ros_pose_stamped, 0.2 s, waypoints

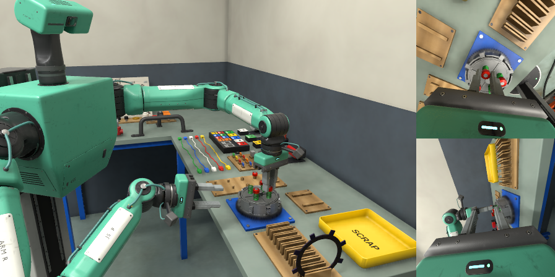R 534 5 147, 85 50 -16, -14 -8 -99, 40. L 666 185 104, -1 1 -100, -63 -78 0, 21. Base. Camera 714 -750 585, -25 91 -33, 97 26 0
right_pose: {position: {x: 0.5344, y: 0.0047, z: 0.1474}, orientation: {x: -0.663, y: 0.377, z: -0.321, w: 0.562}}
right_gripper: {position: 0.0405}
left_pose: {position: {x: 0.6658, y: 0.1850, z: 0.1039}, orientation: {x: -0.942, y: 0.335, z: 0.004, w: 0.002}}
left_gripper: {position: 0.0207}
base: {forward: 0.0000, left: 0.0000, turn_left: 0.000}

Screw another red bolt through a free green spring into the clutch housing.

right_pose: {position: {x: 0.5346, y: 0.0044, z: 0.1469}, orientation: {x: -0.662, y: 0.377, z: -0.321, w: 0.562}}
left_pose: {position: {x: 0.6668, y: 0.1843, z: 0.1038}, orientation: {x: -0.841, y: 0.542, z: 0.003, w: -0.001}}
left_gripper: {position: 0.0147}
base: {forward: -0.0001, left: -0.0002, turn_left: 0.000}
